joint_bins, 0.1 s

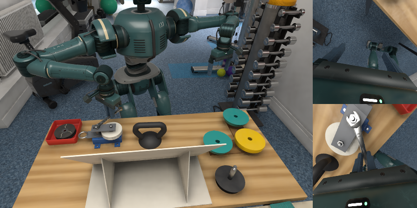R joints 73 81 -81 137 -97 88 121, 290 -299 84, -3 -1 -100, -90 -43 3, 13. L joints 100 78 -92 132 -84 94 -126, 323 297 164, 1 0 -100, 0 -100 0, 110. Torso joints 377. Base. Camera 935 -423 655, -68 38 -63, 49 87 0

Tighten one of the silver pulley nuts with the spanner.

128 126 128 128 127 129 133 0 128 128 128 128 128 128 128 255 128 128 128 128
